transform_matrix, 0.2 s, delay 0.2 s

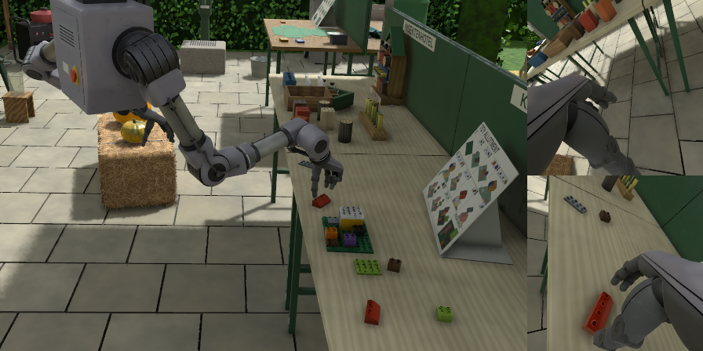R 605 -202 51, 0 0 -100, 94 35 0, 70, tips 15 5 124, 24 89 126, 5 90 125, -11 40 66, -27 38 60. L 344 484 25, 0 0 -100, -100 0 0, 96, tips 15 12 123, 26 -105 124, 5 -106 125, -16 -106 122, -40 -102 103. Base. Camera -470 -1468 819, 51 76 -40, 84 -54 4
right matrix: -0.354 0.935 -0.002 0.605 0.935 0.354 0.000 -0.202 0.001 -0.002 -1.000 0.051; gripper: 0.070; thumb: 0.015 0.005 0.124; index: 0.024 0.089 0.126; middle: 0.005 0.090 0.125; ring: -0.011 0.040 0.066; little: -0.027 0.038 0.060
left matrix: 0.000 -1.000 0.000 0.344 -1.000 0.000 0.000 0.484 0.000 0.000 -1.000 0.025; gripper: 0.096; thumb: 0.015 0.012 0.123; index: 0.026 -0.105 0.124; middle: 0.005 -0.106 0.125; ring: -0.016 -0.106 0.122; little: -0.040 -0.102 0.103
base: 0.000 0.000 0.000

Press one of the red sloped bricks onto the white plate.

right matrix: -0.355 0.935 -0.001 0.605 0.935 0.355 0.000 -0.203 0.001 -0.001 -1.000 0.047; index: 0.025 0.090 0.126; middle: 0.005 0.089 0.125; ring: -0.011 0.040 0.067
left matrix: 0.000 -1.000 0.001 0.344 -1.000 0.000 0.000 0.484 0.000 -0.001 -1.000 0.025
